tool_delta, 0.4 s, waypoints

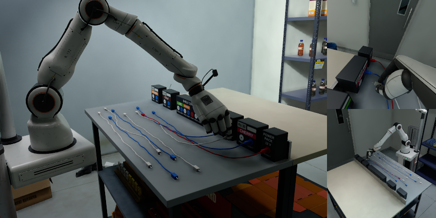R 229 423 1064, 35 93 15, 30 4 -95, 0, tips 21 52 177, 23 81 179, 9 64 89, -14 61 80, -31 59 73. Base. Camera 492, -1 28 96, 100 4 0

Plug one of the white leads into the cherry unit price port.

R510496523504501492500t502512496i502489496m500500500r500500500l501500500 B500500500
